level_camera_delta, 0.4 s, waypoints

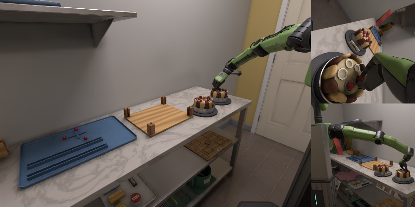R 476 406 1228, -23 93 30, -79 0 -61, 5, tips 15 32 125, 16 59 126, 6 44 66, -10 42 59. Base. Camera 1323, -1 39 92, 100 3 0

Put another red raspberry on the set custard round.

R501501500500500500499t500499500i500501500m500500500r500500500 B500500500
